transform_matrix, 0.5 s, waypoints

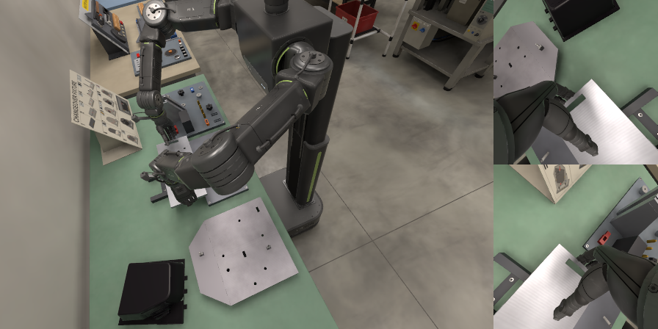R 506 -129 987, 1 62 -79, 0 -79 -62, 81, tips 13 -10 103, 18 90 104, 3 91 105, -11 90 102, -24 88 86. L 505 130 987, 0 -62 -78, 0 -78 62, 81, tips 13 10 103, 17 -91 104, 3 -92 105, -11 -90 102, -24 -88 86. Base. Camera 367 620 1701, -14 -56 -82, -92 38 -11
right matrix: 1.000 0.001 0.007 0.506 -0.003 -0.788 0.616 -0.129 0.006 -0.616 -0.788 0.987; gripper: 0.081; thumb: 0.013 -0.010 0.103; index: 0.018 0.090 0.104; middle: 0.003 0.091 0.105; ring: -0.011 0.090 0.102; little: -0.024 0.088 0.086
left matrix: 1.000 -0.001 0.002 0.505 0.000 -0.784 -0.620 0.130 0.002 0.620 -0.784 0.987; gripper: 0.081; thumb: 0.013 0.010 0.103; index: 0.017 -0.091 0.104; middle: 0.003 -0.092 0.105; ring: -0.011 -0.090 0.102; little: -0.024 -0.088 0.086
base: 0.000 0.000 0.000

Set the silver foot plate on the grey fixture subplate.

right matrix: 1.000 -0.003 0.000 0.396 -0.003 -0.768 0.640 -0.119 -0.002 -0.640 -0.768 0.988; gripper: 0.074; index: 0.017 0.072 0.109; middle: 0.003 0.068 0.106; ring: -0.010 0.080 0.104
left matrix: 1.000 -0.007 0.001 0.395 -0.005 -0.768 -0.641 0.118 0.005 0.641 -0.768 0.989; gripper: 0.074; index: 0.018 -0.069 0.109; middle: 0.004 -0.069 0.106; ring: -0.010 -0.081 0.105
